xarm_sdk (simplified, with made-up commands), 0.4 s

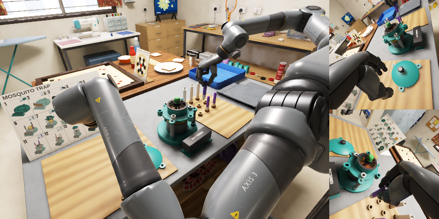R 476 -11 238, 0 0 -100, 75 67 1, 7, tips 17 31 123, 24 54 124, 6 55 124, -13 40 61. L 420 447 204, 0 0 -100, -64 77 0, 45, tips 17 -16 124, 26 -78 125, 6 -78 124, -15 -78 121. Base. Camera -22 574 598, 68 -48 -55, -60 -80 -4
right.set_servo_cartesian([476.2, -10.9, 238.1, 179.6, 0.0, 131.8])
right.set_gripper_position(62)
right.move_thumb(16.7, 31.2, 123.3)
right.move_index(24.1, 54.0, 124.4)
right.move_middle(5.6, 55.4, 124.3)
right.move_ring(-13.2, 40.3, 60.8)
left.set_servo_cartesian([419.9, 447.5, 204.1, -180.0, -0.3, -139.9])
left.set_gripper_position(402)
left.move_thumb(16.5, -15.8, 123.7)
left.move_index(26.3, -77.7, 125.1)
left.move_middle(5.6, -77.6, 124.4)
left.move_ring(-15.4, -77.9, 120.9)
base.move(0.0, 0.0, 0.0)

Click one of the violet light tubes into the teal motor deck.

right.set_servo_cartesian([439.4, 70.0, 278.3, 179.5, 0.0, 135.1])
right.set_gripper_position(0)
right.move_thumb(18.7, 47.2, 118.3)
right.move_index(23.2, 46.1, 121.4)
right.move_middle(5.6, 47.3, 120.4)
right.move_ring(-13.3, 41.3, 57.7)
left.set_servo_cartesian([420.1, 447.6, 203.9, -180.0, -0.3, -139.9])
left.move_thumb(16.5, -15.4, 123.7)
left.move_index(26.4, -77.8, 125.1)
left.move_middle(5.6, -77.7, 124.3)
left.move_ring(-15.1, -77.8, 120.8)
